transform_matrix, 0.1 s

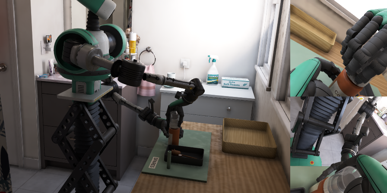R 442 -45 981, 1 -1 -100, -83 55 -1, 40, tips 15 19 124, 22 75 125, 4 75 125, -12 69 122, -28 71 109. L 439 -38 914, 40 -86 -32, -91 -42 -1, 45, tips 15 -17 124, 24 -77 126, 7 -77 125, -10 -43 56, -22 -42 51. Base. Camera 657 -1541 1529, -23 94 -27, 97 25 4
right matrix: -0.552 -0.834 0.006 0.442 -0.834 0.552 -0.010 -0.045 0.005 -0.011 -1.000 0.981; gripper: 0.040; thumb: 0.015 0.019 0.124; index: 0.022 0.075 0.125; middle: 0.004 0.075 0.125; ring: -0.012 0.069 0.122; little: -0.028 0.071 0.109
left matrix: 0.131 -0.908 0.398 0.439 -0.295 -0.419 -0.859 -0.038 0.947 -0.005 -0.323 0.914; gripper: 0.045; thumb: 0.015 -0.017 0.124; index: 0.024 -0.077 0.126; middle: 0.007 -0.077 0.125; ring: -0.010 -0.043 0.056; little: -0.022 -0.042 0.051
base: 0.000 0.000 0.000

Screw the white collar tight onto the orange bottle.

right matrix: -0.889 -0.458 0.000 0.441 -0.458 0.889 -0.005 -0.044 0.002 -0.005 -1.000 0.981; gripper: 0.026; thumb: 0.019 0.053 0.113; index: 0.020 0.054 0.120; middle: 0.005 0.062 0.122; little: -0.028 0.070 0.109
left matrix: 0.130 -0.908 0.399 0.439 -0.295 -0.420 -0.858 -0.038 0.947 -0.006 -0.322 0.913; gripper: 0.029; thumb: 0.018 -0.060 0.108; index: 0.022 -0.054 0.120; middle: 0.006 -0.056 0.119; ring: -0.011 -0.042 0.056; little: -0.021 -0.041 0.052
